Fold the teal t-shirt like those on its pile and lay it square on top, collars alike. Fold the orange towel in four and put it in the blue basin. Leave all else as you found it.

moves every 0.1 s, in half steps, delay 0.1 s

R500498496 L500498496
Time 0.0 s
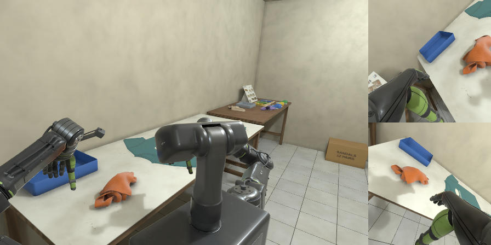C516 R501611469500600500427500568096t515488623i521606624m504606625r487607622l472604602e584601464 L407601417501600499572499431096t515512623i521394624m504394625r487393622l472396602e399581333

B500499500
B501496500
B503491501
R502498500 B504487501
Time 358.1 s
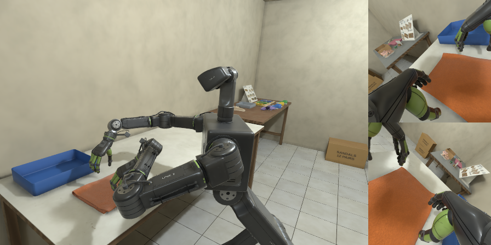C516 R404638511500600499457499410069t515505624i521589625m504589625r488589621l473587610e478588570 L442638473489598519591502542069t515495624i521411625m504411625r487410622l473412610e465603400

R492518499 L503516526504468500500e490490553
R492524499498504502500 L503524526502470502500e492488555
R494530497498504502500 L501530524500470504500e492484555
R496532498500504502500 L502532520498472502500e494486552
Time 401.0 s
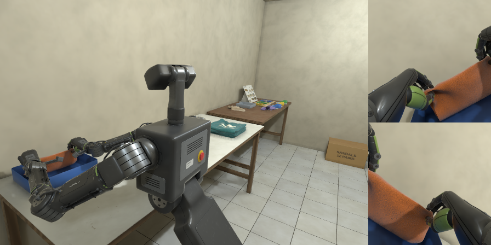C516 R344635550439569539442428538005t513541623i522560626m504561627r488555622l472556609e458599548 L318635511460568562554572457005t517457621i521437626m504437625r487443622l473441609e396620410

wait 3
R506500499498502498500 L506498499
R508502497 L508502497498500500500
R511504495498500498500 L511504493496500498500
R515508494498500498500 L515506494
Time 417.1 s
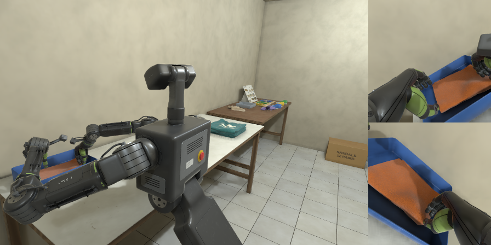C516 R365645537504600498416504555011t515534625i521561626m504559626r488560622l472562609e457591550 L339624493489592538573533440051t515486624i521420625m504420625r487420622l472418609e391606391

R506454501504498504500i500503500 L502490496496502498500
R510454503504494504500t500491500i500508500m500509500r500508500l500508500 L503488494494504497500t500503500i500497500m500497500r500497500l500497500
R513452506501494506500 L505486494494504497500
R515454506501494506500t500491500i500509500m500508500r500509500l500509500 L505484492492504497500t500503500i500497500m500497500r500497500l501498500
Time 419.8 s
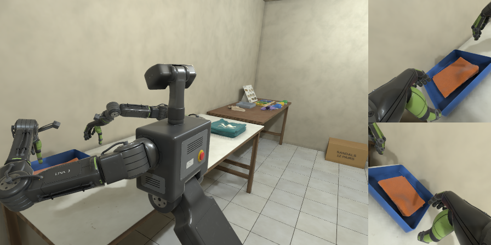C516 R382612539489599501407490535075t515502625i521592626m504592626r487593622l473591609e477577570 L343612482501598520566514426075t515498624i521408625m504408625r487407622l473409608e388594389

R538488498t500502500i500499500m500500499r500501500l499504499 L528488481
R548486499t500497500i500503500m500503500r500503500l500504499 L537486476498500502500t500504500i500496500m500496500r500496500l499494498
R559484498t500493500i500506500m500505500r500504500l500504498 L543484471498500502500
R564482499t500492499i500507499m500506500r500505500l500504498 L546482467496500502500t500505500i500496500m500496500r500496500l500495498
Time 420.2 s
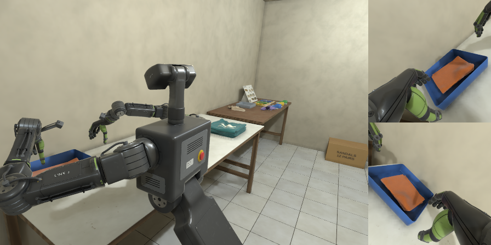C516 R390610539489599501407489535076t515502625i521592626m504593625r487594622l472595607e481577572 L349610478500598519566514426082t515502624i521404625m504405625r487404622l472404607e389594385

R567482497i500505500m500505500r500504500l500504498 L548480465
R567482497t500494500i500506500m500505500r500505500l500503499 L550480465496500500500t500505500i500496500m500495500r500496500l500496498
R567482497i500504500m500504500 L550482465496500500500
R569482497t500495500i500503500m500505500r500505500l500503498 L548482465496500502500t500504500i500496500m501495500r500495500l500496498
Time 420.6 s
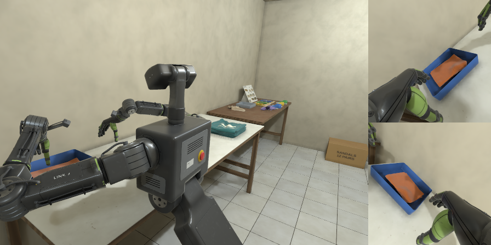C516 R404606539488599501407489535092t515493624i521601626m504600625r487600622l472600605e491576577 L359606470500599516566512426093t515507624i521400625m503400625r487400622l472400605e392592377

R567482497i500502500e549486515 L548482465
R564482499498500500500t500497499i500503499m500504500r500504499l500503498 L548482465496500500500t501503499i500497499m500496500r500496500l500498499e516480468
R561484499 L544484469m500498500
R553484498i500503499m500502500r500502500l500502499 L539484474498500502500t500502499i500498499m500498499r500498500l500498499
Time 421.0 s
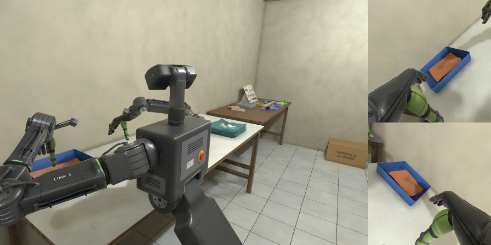C516 R420602538488599500407489535096t515489623i521602626m504605625r487605621l472603603e504573581 L370602461499599514566511426096t515511623i521398625m504395626r487394622l472397603e397587367

R538490498 L530490479m500499500
R526492499t500499500r500501500 L520492486498500500500t500501500
R514496500 L509496493
L504496498
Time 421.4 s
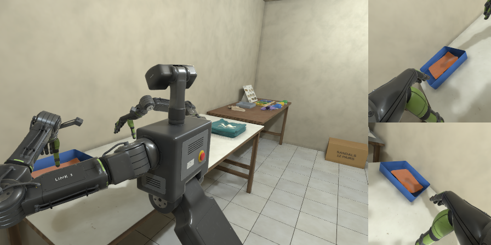C516 R426601538488599500407489535096t515488623i521605624m504606625r487607622l472604602e508573582 L374601458498599512566511426096t515513623i521399626m504394625r487393622l472395602e399586364

hold
hold
hold
hold
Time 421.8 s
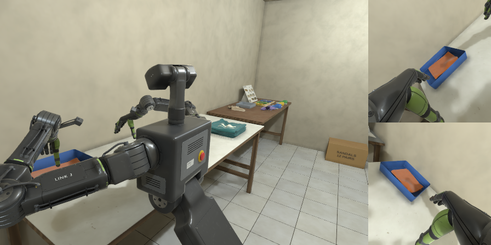C516 R426601538489599500407489535096t515488623i521605624m504606625r487607621l472604602e509573582 L374601458498599512566510426096t515512623i521399626m504394625r487393622l472395602e399586364

hold
hold
hold
hold
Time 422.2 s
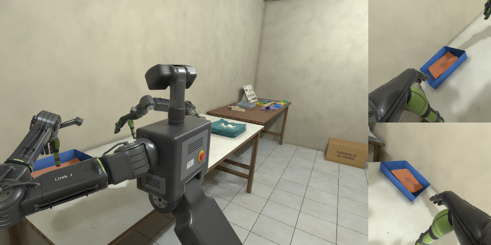C516 R426601538489599500407489535096t515488623i521605624m504606625r487607621l472604602e509572582 L374601458498599512566510426096t515512623i521399626m504394625r487393622l472395602e399586364

hold
hold
hold
hold
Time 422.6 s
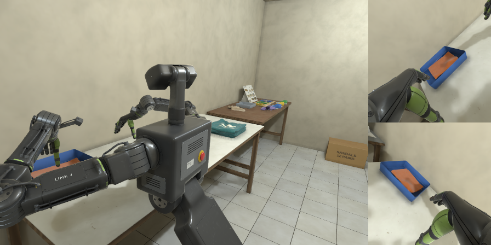C516 R426601538489599500407489535096t515488623i521605624m504606625r487607621l472604602e509572582 L374601458498599512566510426096t515512623i521399626m504394625r487393622l472395602e399586364

done
